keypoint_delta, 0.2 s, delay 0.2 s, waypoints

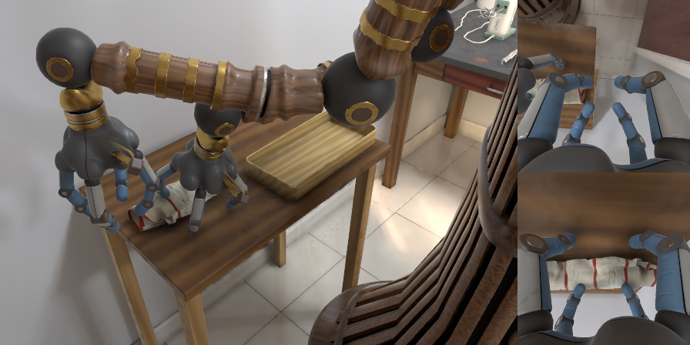R -162 634 742, -27 92 28, -96 -28 -3, 126, tips 0 -76 179, 72 0 179, -2 69 178, -71 1 178. L -273 513 579, 0 100 0, 6 0 -100, 60, tips 0 40 179, 39 0 179, 0 -40 179, -40 0 179. Base. Camera 679, -2 61 79, 100 4 0

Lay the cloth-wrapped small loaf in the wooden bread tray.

R474498531542489445551548456t500507500i497500500m502499501r503499501 L500501500499500505498499496t500500500i500500500m500500500r500500500 B501500500
